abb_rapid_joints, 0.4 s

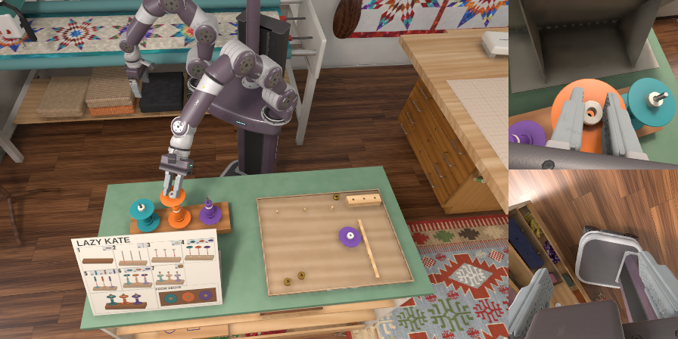R joints 58 -16 45 109 0 42 10, 205 -419 1030, 0 0 -100, -93 -38 0, 94. L joints -21 29 6 98 -73 24 -82, 606 76 1085, 68 16 -71, 23 -97 1, 23. Torso joints 735. Base. Camera 993 588 2021, -53 -28 -80, -50 87 2
T_ROB_R: MoveAbsJ [57.8,-16.0,45.0,109.1,-0.2,41.8,10.2], vmax, fine, tool0;
T_ROB_R: g_MoveTo 94.0;
T_ROB_L: MoveAbsJ [-20.5,29.3,6.3,97.6,-73.3,23.8,-82.0], vmax, fine, tool0;
T_ROB_L: g_MoveTo 22.5;
Set_torso [734.8];
Set_base [0.0,0.0,0.0];

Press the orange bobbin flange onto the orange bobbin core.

T_ROB_L: MoveAbsJ [-20.6,29.7,8.9,97.0,-78.5,23.2,-76.3], vmax, fine, tool0;
T_ROB_L: g_MoveTo 0.5;
Set_base [0.1,0.2,0.0];
